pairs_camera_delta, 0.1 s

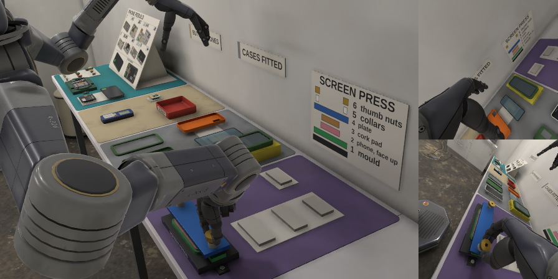R 8 180 858, 8 90 44, -26 -40 88, 21, tips 14 29 124, 24 65 125, 7 64 125, -10 41 57, -21 40 52. L -67 -261 1220, 9 90 44, -99 14 -8, 96, tips 15 12 123, 21 -106 124, 4 -106 125, -13 -107 122, -28 -104 102. Base. Camera 610, -9 -89 -44

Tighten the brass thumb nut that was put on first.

R: position x=-1 y=-1 z=+0 rotation rx=+1.8 ry=+15.4 rz=+7.0 grip=-15 thumb thumb_x=+1 thumb_y=+5 thumb_z=-1 index index_x=+0 index_y=-3 index_z=-1 middle middle_x=+0 middle_y=-3 middle_z=-1 ring ring_x=+0 ring_y=+0 ring_z=+0 little little_x=+0 little_y=+1 little_z=-1 | L: position x=+0 y=+0 z=+0 rotation rx=+0.0 ry=+0.0 rz=-0.1
